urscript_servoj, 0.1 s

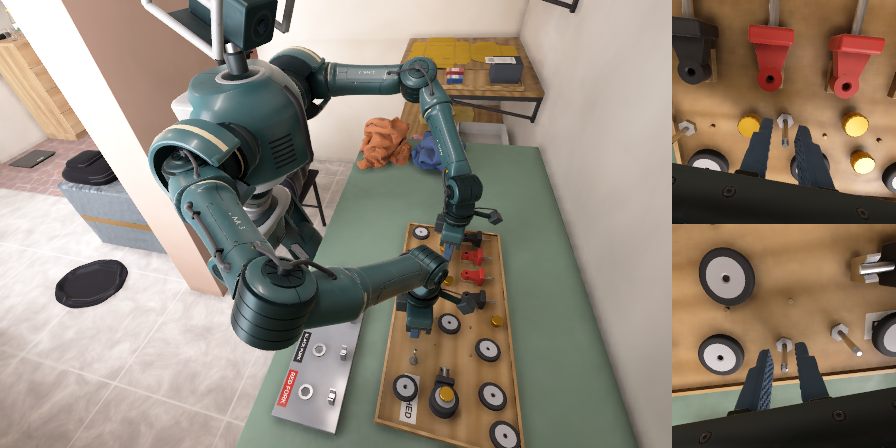R joints 92 41 -119 98 -92 62 -131, 453 -203 46, 0 1 -100, 14 -99 -1, 24. L joints 94 6 -125 73 -73 59 -125, 504 35 47, -1 1 -100, -8 -100 -1, 24. Torso joints 420. Base. Camera 451 -583 703, -28 67 -68, 94 32 -7
servoj([1.6076, 0.7101, -2.0816, 1.7168, -1.6088, 1.0828, -2.2786]) # right
rq_move(200) # right
servoj([1.6457, 0.1132, -2.1890, 1.2672, -1.2818, 1.0312, -2.1771]) # left
rq_move(199) # left
set_torso([0.420])
set_base([0.000, 0.000, 0.0000])

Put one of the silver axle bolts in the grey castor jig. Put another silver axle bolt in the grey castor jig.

rq_move(255) # right
servoj([1.6454, 0.1128, -2.1892, 1.2663, -1.2817, 1.0312, -2.1776]) # left
rq_move(255) # left
